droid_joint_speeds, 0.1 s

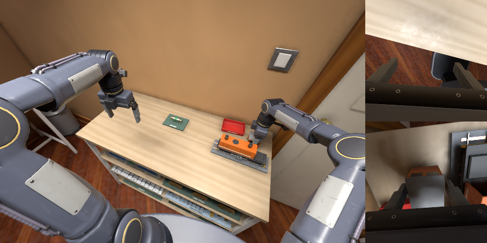R joints 16 56 31 64 -48 72 -58, 609 -231 51, 0 0 -100, -98 19 0, 73. L joints 8 7 0 89 -20 82 -6, 409 354 264, 0 0 -100, 0 -100 0, 110. Torso joints 448. Base. Camera 51 20 683, 67 17 -72, 25 -97 0

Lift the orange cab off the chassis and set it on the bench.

[0.00, 0.00, 0.00, 0.00, 0.00, 0.00, 0.00, 0.31, 0.00, 0.00, 0.00, 0.00, 0.00, 0.00, 0.00, 0.00, 0.000, 0.000, 0.000, 0.00]
